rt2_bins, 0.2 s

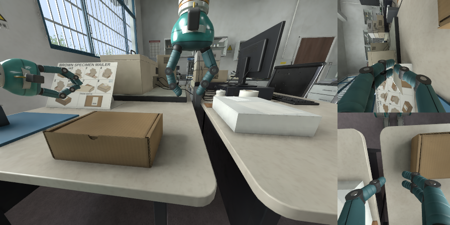R 473 -6 156, 1 -1 -100, -1 100 -1, 35, tips 0 -26 146, 12 26 147, -12 25 147. L 543 378 159, 94 -27 -20, -17 12 -98, 0, tips 0 8 145, 12 -5 146, -12 -5 146. Base. Head 7 18. Camera 186 11 188, 94 11 -31, 12 -99 0

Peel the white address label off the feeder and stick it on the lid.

0 128 128 128 128 128 128 183 128 128 128 128 128 128 128 128 128 112 94 126 118 139 86 255 128 128 128 128 128 128 128 128 128 128 128 128 128 128
